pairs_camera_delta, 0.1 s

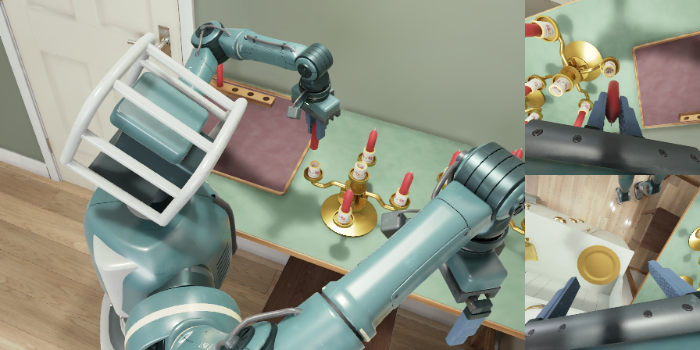R 222 152 661, -4 70 71, -20 -70 68, 110. L 129 -105 1232, 10 62 78, -65 -55 52, 19. Base. Camera 1040, 4 -70 -71

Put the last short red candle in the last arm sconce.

R: position x=+0 y=+0 z=+0 | L: position x=+6 y=+8 z=-9 rotation rx=-0.2 ry=+0.2 rz=-0.1 grip=-5
